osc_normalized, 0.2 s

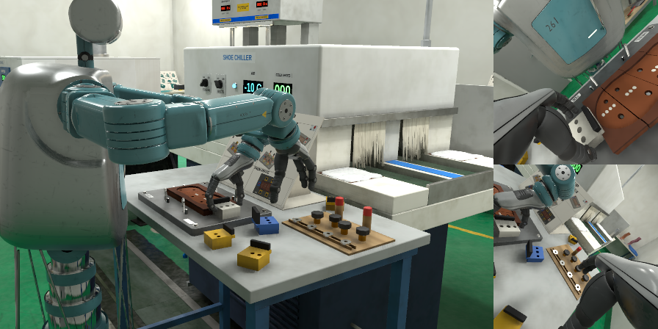R 476 -364 153, 0 0 -100, 82 57 0, 96, tips 15 -21 118, 21 115 119, 4 115 120. L 406 -100 54, 0 1 -100, 97 25 0, 68, tips 15 -5 125, 21 -88 125, 4 -88 125. Base. Camera 66 -1257 442, 32 92 -23, 95 -32 1

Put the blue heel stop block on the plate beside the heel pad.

[0.000, 0.000, 0.000, 0.000, 0.000, 0.000, -1.00, 0.000, 0.000, 0.000, 0.000, 0.000, 0.000, 0.000, 0.000, 0.000, 0.000, 0.000, 0.145, 0.000, 0.000, 0.000, -0.42, 0.000, 0.000, 0.000, 0.000, 0.000, 0.000, 0.000, 0.000, 0.000, 0.000, 0.000, 0.000]
